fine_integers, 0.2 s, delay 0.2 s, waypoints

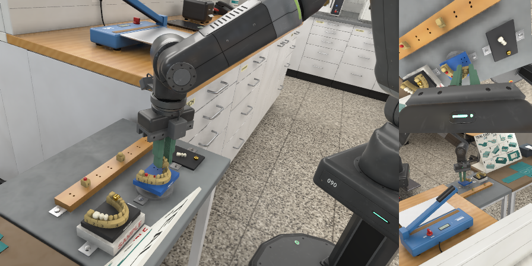R 573 -252 62, 0 0 -100, -98 -18 0, 15. Camera 826 195 429, -53 -69 -49, -83 53 14
57307,-25198,6227,-24146,20068,24,1538

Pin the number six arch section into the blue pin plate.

57270,-25191,5895,-24096,20123,9,0
